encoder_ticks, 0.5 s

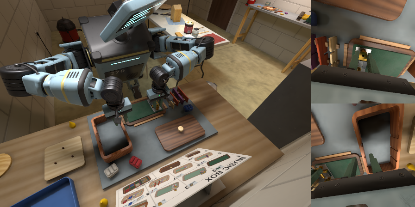R joints 145 34 -106 104 -69 85 64, 487 -145 120, -2 0 -100, 3 -100 0, 36. L joints 138 26 -101 112 103 -82 81, 438 75 71, 0 0 -100, -3 -100 0, 24. Torso joints 361. Base. Camera 880 -180 681, -57 31 -76, 45 89 3
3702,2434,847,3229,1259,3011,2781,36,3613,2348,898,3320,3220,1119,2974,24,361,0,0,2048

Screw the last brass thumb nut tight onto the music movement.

3702,2434,847,3229,1259,3011,2780,36,3576,2350,939,3317,3199,1080,2260,0,361,0,0,2048
